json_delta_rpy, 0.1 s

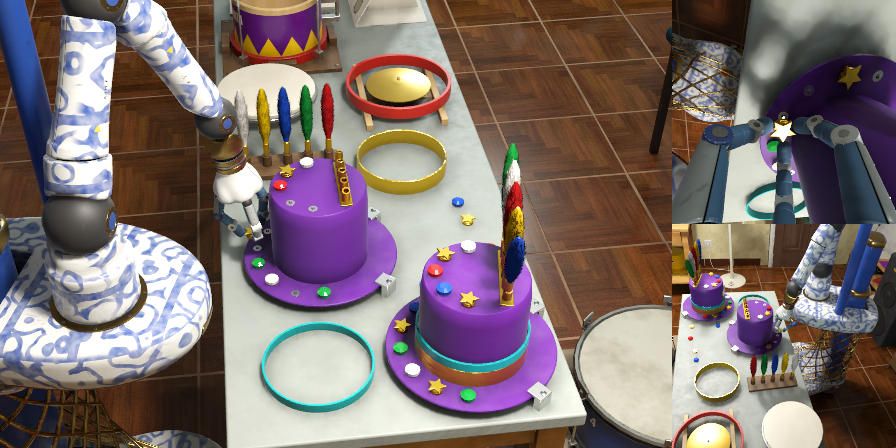R 245 279 71, 17 2 -98, 98 8 17, 27, tips 0 -23 146, 18 10 145, -18 10 146. Base. Camera 684 -1092 1260, -15 76 -64, 98 18 -2

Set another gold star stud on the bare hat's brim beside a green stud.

{"arm": {"position": {"x": 1.9, "y": -0.8, "z": -6.4}, "rotation": {"roll": -0.5, "pitch": 0.1, "yaw": 0.5}, "grip": 0.08}}
